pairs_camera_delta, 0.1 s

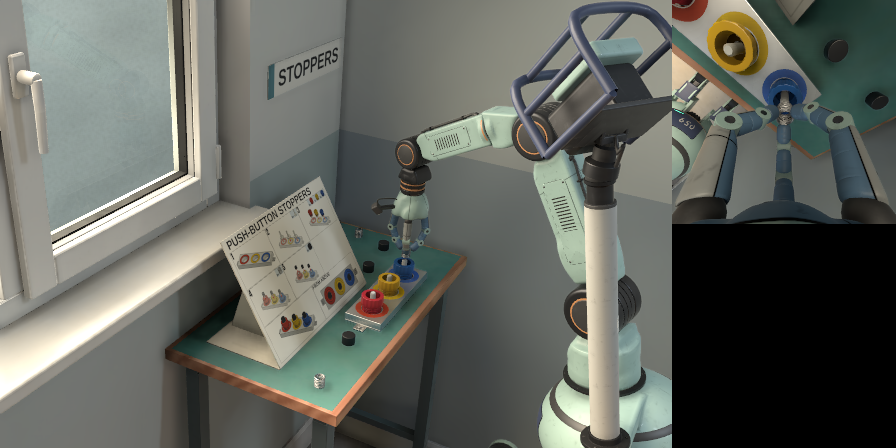R 175 56 1921, -4 90 44, 18 -43 89, 17, tips 0 -15 146, 15 9 146, -15 8 146. Base. Camera 997, 5 -89 -44

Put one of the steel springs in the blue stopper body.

position x=-2 y=+4 z=+1 rotation rx=+0.3 ry=-0.2 rz=+0.4 grip=-15 thumb thumb_x=+0 thumb_y=+8 thumb_z=-3 index index_x=-10 index_y=-6 index_z=-5 middle middle_x=+10 middle_y=-6 middle_z=-5 | base forward=+0 left=+0 turn_left=+0.0
